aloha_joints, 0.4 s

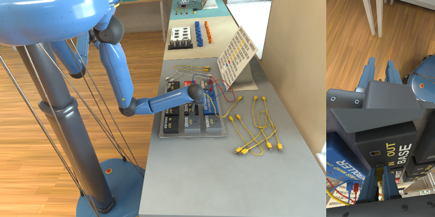R joints 57 -4 111 43 -100 -76, 388 -414 67, 58 34 -74, -50 87 0, 15. L joints 30 16 111 35 -112 -65, 528 336 180, 41 -38 -83, -77 -63 -10, 25. Torso joints 696. Base. Camera -520 -898 807, 63 49 -60, 55 -83 -9
[0.523, 0.280, 1.941, 0.615, -1.948, -1.130, 0.26, 0.993, -0.070, 1.934, 0.749, -1.751, -1.330, 0.16, 0.696, 0.000, 0.000, 0.000]

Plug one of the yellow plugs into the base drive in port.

[0.519, 0.282, 1.940, 0.612, -1.947, -1.128, 0.26, 0.984, -0.063, 1.890, 0.733, -1.734, -1.333, 0.00, 0.696, 0.000, 0.000, 0.000]
